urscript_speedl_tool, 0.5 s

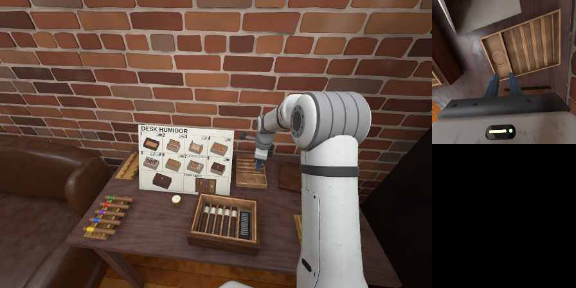R 193 599 571, 1 100 -1, 31 1 95, 22. Base. Camera 707, 0 64 77, 100 0 0

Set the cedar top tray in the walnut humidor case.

speedl(in_tool([0.046, 0.022, 0.060, 0.00, 0.00, -0.39]), a=5)
rq_move(204)
set_base([0.000, 0.000, 0.000])
